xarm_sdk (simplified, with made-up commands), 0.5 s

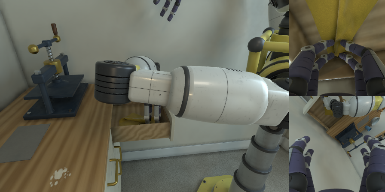R 654 87 1360, 39 42 -82, -20 91 37, 202, tips 29 -117 235, 29 116 235, -29 116 235, -29 -116 235. L 591 224 711, -8 3 -100, 47 -88 -6, 21, tips 30 24 234, 29 -22 234, -29 -22 234, -29 22 234. Camera 82 948 1350, 56 -69 -46, -78 -62 -1
right.set_servo_cartesian([653.7, 86.8, 1360.4, 156.1, 25.9, -178.5])
right.set_gripper_position(850)
right.move_thumb(29.5, -116.6, 234.6)
right.move_index(29.5, 116.5, 234.7)
right.move_middle(-29.5, 116.5, 234.7)
right.move_ring(-29.5, -116.4, 234.7)
left.set_servo_cartesian([591.0, 223.6, 711.0, -176.5, 3.2, 28.6])
left.set_gripper_position(87)
left.move_thumb(29.5, 24.5, 234.4)
left.move_index(29.5, -21.7, 234.3)
left.move_middle(-29.5, -22.1, 233.9)
left.move_ring(-29.5, 22.5, 234.0)

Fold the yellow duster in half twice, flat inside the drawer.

right.set_servo_cartesian([653.7, 86.8, 1360.3, 156.1, 25.9, -178.4])
right.move_index(29.5, 116.3, 234.7)
right.move_middle(-29.5, 116.3, 234.7)
left.set_servo_cartesian([591.8, 224.2, 720.0, -176.5, 3.2, 28.6])
left.set_gripper_position(145)
left.move_thumb(29.6, 29.9, 234.4)
left.move_index(29.5, -29.7, 234.6)
left.move_middle(-29.5, -30.9, 234.1)
left.move_ring(-29.5, 29.5, 234.0)
